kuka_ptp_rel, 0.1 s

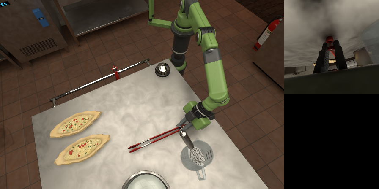R joints -21 75 29 -58 75 62, 654 117 909, 42 -41 -81, 75 66 5, 16. Camera 899 68 1628, -44 -21 -87, -32 94 -6

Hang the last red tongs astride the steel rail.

PTP_REL {A1 0.02, A2 -0.84, A3 -1.71, A4 -0.28, A5 2.84, A6 -4.42}
GRIP(0.0)
